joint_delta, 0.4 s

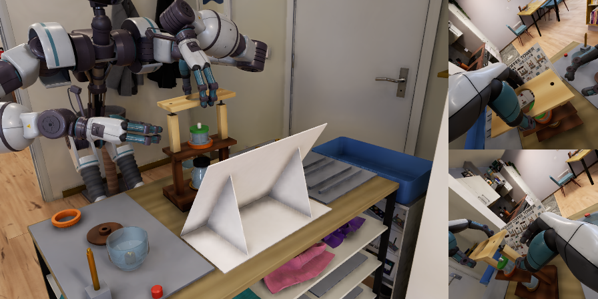R joints 67 68 -51 125 58 -15 95, 663 -117 261, 9 96 -26, 100 -9 0, 42, tips 21 27 153, 30 89 155, 6 89 154. L joints 108 36 -64 118 57 -102 65, 680 41 330, 0 4 -100, -100 9 1, 90, tips 22 -2 154, 34 -112 155, 9 -112 154. Torso joints 448. Base. Camera 1548 -568 588, -72 58 -38, 64 77 -3

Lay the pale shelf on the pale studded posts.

R500500500500499500500500t500500500i500500500m500500500 L489504500504493509503485t501471500i499514500m500515498 B500500500
